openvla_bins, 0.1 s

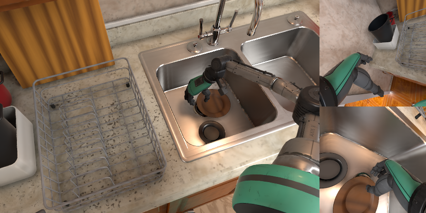R 168 -24 1022, 24 50 83, -97 19 17, 38, tips 15 20 125, 21 73 125, 4 73 125, -12 74 122, -27 76 109. L -251 253 389, 1 52 85, 90 36 -23, 96, tips 15 12 123, 21 -106 124, 4 -106 125, -13 -107 122, -28 -104 102. Camera 914, -1 -52 -85

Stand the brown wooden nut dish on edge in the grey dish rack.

130 129 132 130 129 126 100 128 128 128 128 128 128 128 128 128 128 128 128 128 128 128 128 128 128 128 128 128 255 128 128 128 128 128 128 128 128 128 128 128 128 128 128 128
